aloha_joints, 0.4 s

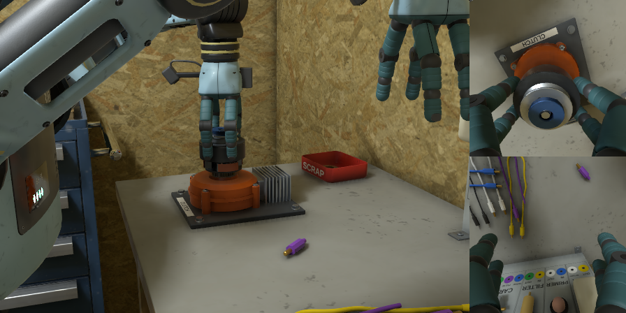R joints 132 0 -128 43 -36 99 123, 545 -61 217, 0 0 -100, 0 100 0, 112, tips 19 -66 131, 19 66 131, -19 66 131, -19 -66 131. L joints 135 65 -111 128 -64 94 139, 350 222 104, 0 0 -100, 20 98 0, 59, tips 19 36 130, 19 -39 131, -19 -38 131, -19 36 131. Torso joints 560. Base. Camera 279 -624 313, 10 96 -26, 99 -11 -2
[2.347, 1.131, -1.940, 2.234, -1.113, 1.647, 2.433, 0.52, 0.019, 0.036, 0.130, 0.019, -0.039, 0.131, -0.019, -0.038, 0.131, -0.019, 0.036, 0.131, 2.298, -0.009, -2.240, 0.756, -0.633, 1.735, 2.155, 1.00, 0.019, -0.066, 0.131, 0.019, 0.066, 0.131, -0.019, 0.066, 0.131, -0.019, -0.066, 0.131, 0.560, 0.000, 0.000, 0.000]

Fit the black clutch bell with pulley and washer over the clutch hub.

[2.339, 1.130, -1.944, 2.235, -1.122, 1.640, 2.432, 0.39, 0.018, 0.015, 0.126, 0.019, -0.007, 0.123, -0.019, -0.005, 0.123, -0.019, 0.005, 0.123, 2.298, -0.008, -2.240, 0.757, -0.633, 1.734, 2.155, 1.00, 0.019, -0.066, 0.131, 0.019, 0.066, 0.131, -0.019, 0.066, 0.131, -0.019, -0.066, 0.131, 0.560, 0.000, 0.000, 0.000]
